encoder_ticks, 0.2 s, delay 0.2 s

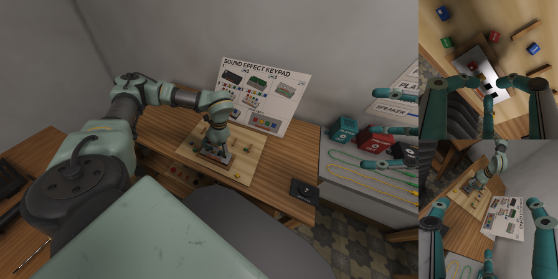R joints 69 46 -39 106 141 -89 61, 478 -106 341, 6 87 -49, 90 16 40, 142, tips 0 -82 147, 71 41 147, -71 41 147. L joints 77 54 -88 121 -134 104 43, 413 251 50, 1 0 -100, 99 15 1, 31, tips 0 23 133, 21 -12 133, -21 -12 133. Torso joints 299. Base. Camera 87 47 570, 52 39 -76, 60 -80 0
2836,2571,1607,3255,3651,1037,2747,142,0,-82,147,71,41,147,-71,41,147,2925,2663,1044,3425,519,3234,2538,31,0,23,133,21,-12,133,-21,-12,133,299,0,0,2048

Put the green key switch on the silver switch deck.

2836,2572,1607,3256,3651,1038,2748,142,0,-82,147,71,41,147,-71,41,147,2954,2499,1028,3242,535,3236,2446,32,0,23,133,20,-12,132,-21,-12,133,299,0,0,2048
